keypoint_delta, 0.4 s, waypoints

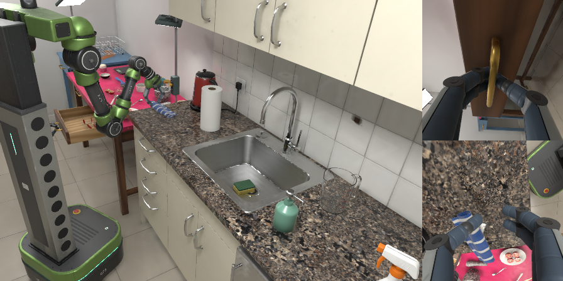R -272 730 1680, 4 100 4, -92 5 -39, 29, tips 0 -24 145, 12 22 146, -12 22 146. L -995 1094 1999, 67 0 74, -1 100 0, 0, tips 0 7 144, 12 -2 145, -12 -8 146. Base. Camera 1774, 2 50 87, 100 -5 0

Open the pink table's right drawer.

R500500500504500502496500498t500500500i500501500m500500500 L499499497498531501499471501t500519501i500477501m500483500 B500500500
